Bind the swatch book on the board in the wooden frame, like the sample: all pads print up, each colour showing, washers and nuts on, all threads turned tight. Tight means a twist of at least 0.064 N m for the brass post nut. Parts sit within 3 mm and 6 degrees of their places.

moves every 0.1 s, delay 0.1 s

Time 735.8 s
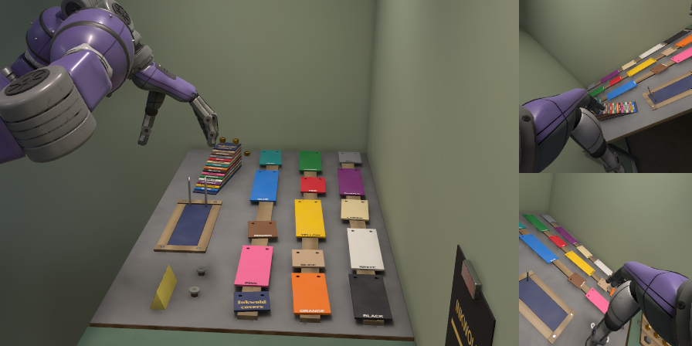C520 R463583510500600500599500511096t515488623i521606624m504606625r487607622e435551434 L425584606500600500401500489096t515512623i521394624m504394625r487393622e348586620

hold
B502502500
B507507501
B513514503
B520522504
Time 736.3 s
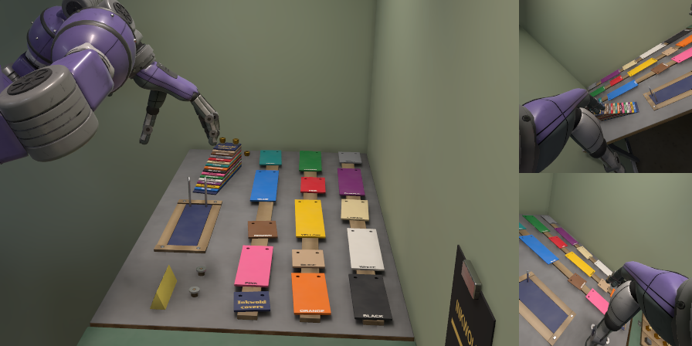C520 R463582511500600500599500511096t515488623i521606624m504606625r487607622e436551435 L426584606500600500401500489096t515512623i521394624m504394625r487393622e349586621

B525528504
B530532505
B531533506
B532534506
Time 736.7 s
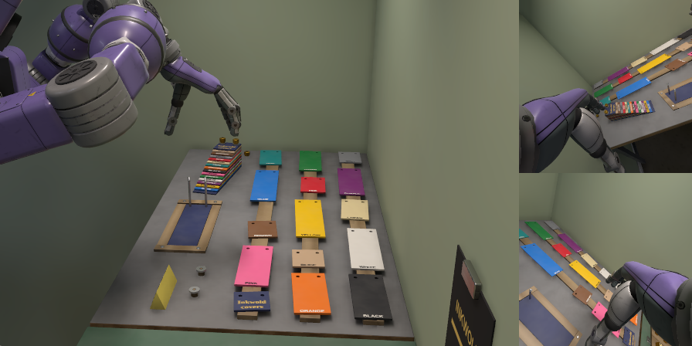C520 R474583528500600500599500512096t515488623i521606624m504606625r487607622e445551448 L435584622500600500401500488096t515512623i521394624m504394625r487393622e356586633

B531533505
B529531505
B525527504
B520521504
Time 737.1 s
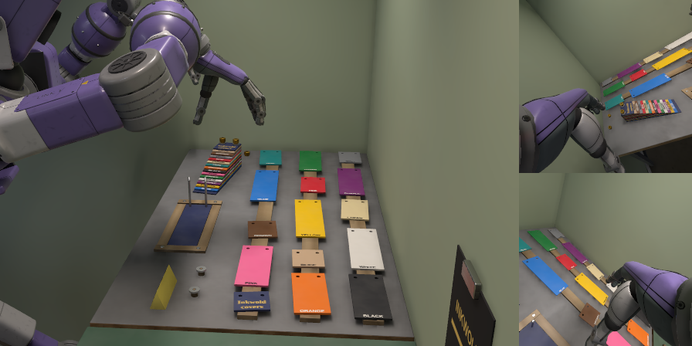C520 R485583545500600499599500514096t515488623i521606624m504606625r487607622e457551465 L444584639500600500401500486096t515512623i521394624m504394625r487393622e366586649

B514515503
B506507501
hold
hold
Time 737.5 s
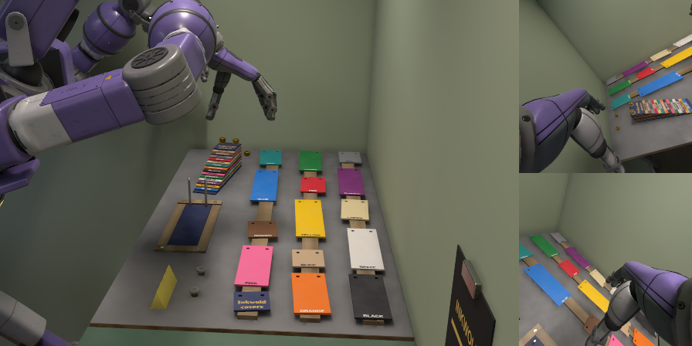C520 R489583552500600499599500514096t515488623i521606624m504606625r487607622e463551474 L448585646500600500401500486096t515512623i521394624m504394625r487393622e370586657

hold
hold
hold
hold
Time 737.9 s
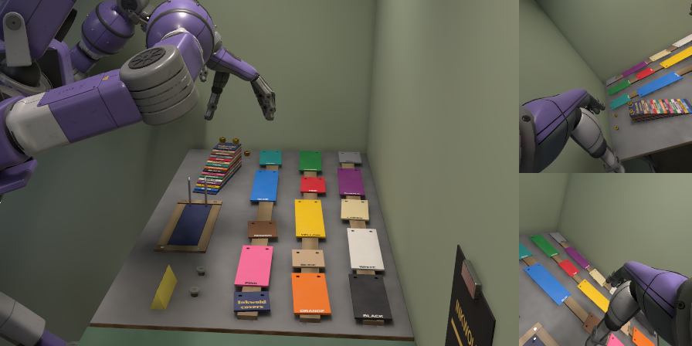C520 R488583551500600500599500514096t515488623i521606624m504606625r487607622e463551474 L447584645500600500401500486096t515512623i521394624m504394625r487393622e370586657

hold
hold
L503502498500501500500
L508504495500502500500
L512506491500504500500e504498501
